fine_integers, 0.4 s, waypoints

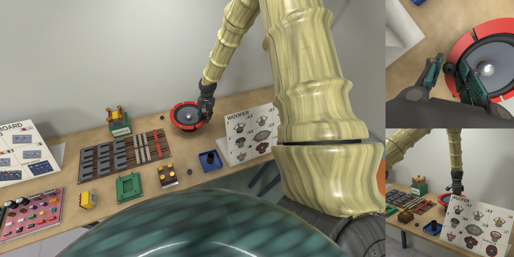R 707 -303 131, 1 0 -100, 75 67 1, 37. Base. Head -19 52. Camera 121 -25 847, 58 -20 -79, -33 -94 0
70749,-30318,13072,12805,28609,53,3695,0,0,0,-3342,9076

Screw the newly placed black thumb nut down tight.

70728,-30424,13037,-695,31340,-1,3696,-2,0,-5,-3340,9075
